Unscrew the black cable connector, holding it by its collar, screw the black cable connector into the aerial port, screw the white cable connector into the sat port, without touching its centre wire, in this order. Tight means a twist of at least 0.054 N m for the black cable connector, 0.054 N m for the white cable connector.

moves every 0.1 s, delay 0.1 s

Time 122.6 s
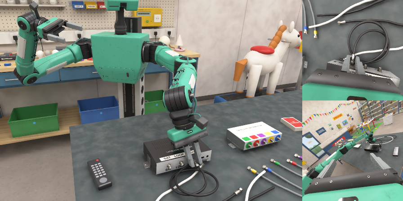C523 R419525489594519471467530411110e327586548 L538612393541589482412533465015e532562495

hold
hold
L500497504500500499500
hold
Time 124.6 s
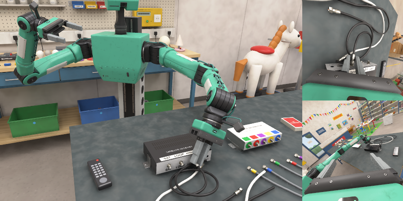C523 R420525489594519471467530411110e327586549 L537612393472587459416458467016e563571508

R498499502 L500498502511499464500
R499499502 L501499502511500464500
L500498502511500465500
L501498502510500464500
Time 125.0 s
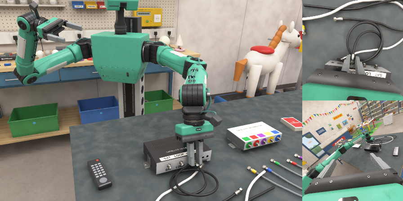C523 R419525489594519471467530411110e327586549 L537612393518595475407508464016e544563499

L500497503509500466491
L500497503506500478500
L500497503
hold
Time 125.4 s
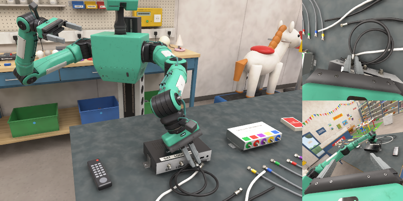C523 R419525489594519472467530411110e327586548 L538612393547587484415540466010e527563494

R501499502 L500498503499500502500
L500498503496500513500
Re501500499 L499499502492499526500e547498510
L499499503490499533500
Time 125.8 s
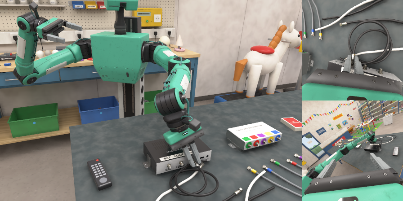C523 R419525489594519471467530411110e327586549 L538612393536591480411528465010e532563495

L499499502490500534500
L499499502490500534500
L498499502490500535500
L498499502490501535500
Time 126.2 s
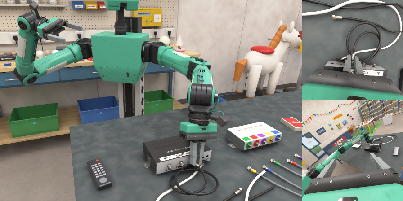C523 R420525489594519471467530411110e327586549 L537612393483591463412469465010e559569506

L498498502490501532510
R498499502 L499498502494500519506
L500498502498500506500
hold
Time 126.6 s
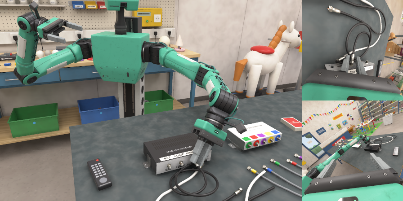C523 R419525489594519471467530411110e327586549 L537612393457578454425441470016e567576511

L500500502501500498500
L500501502505500486500
L500500502508499473500e474476481
L498497502510499466500
